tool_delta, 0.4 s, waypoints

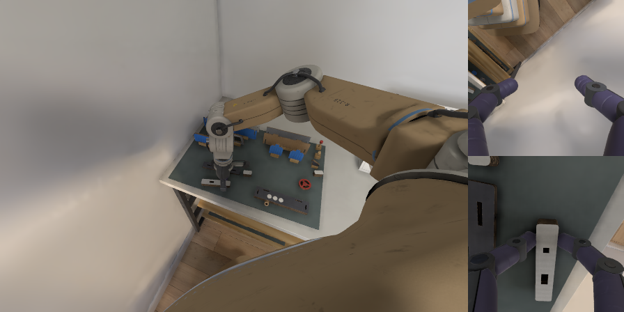R -34 623 362, 0 100 0, -8 0 -100, 19, tips 0 -17 147, 0 18 147. L -339 144 -91, -1 100 0, -87 -1 -49, 60, tips 0 39 146, 0 -38 146. Base. Head -31 52. Camera 647, 0 78 62, 100 0 0

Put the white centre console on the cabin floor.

R500500492500500500484t500507497i500489496 L500500500501500501499t500500500i500500500 B500500500
